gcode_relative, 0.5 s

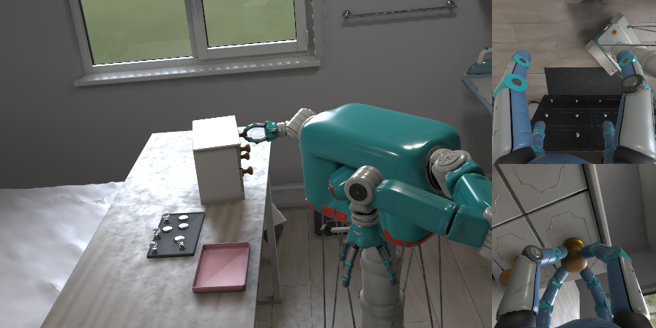R -123 -771 178, 82 -58 0, -53 -74 43, 28, tips 0 -21 122, 21 0 122, 0 21 122, -21 0 122. L 378 254 253, 0 1 -100, 0 -100 -1, 126, tips 0 73 123, 73 0 123, 0 -73 123, -73 0 123. Base. Camera 1277 1009 1065, -56 -72 -41, -76 65 -11

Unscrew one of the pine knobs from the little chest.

T1 G91 G1 X0.3 Y-0.4 Z0.1 A-42.9 B25.8 C-10.2 S13.4
T1 M100 (thumb) 0.0 -7.0 2.9
T1 M100 (index) 7.6 0.0 3.6
T1 M100 (middle) 0.0 8.1 3.6
T1 M100 (ring) -8.7 0.0 4.8
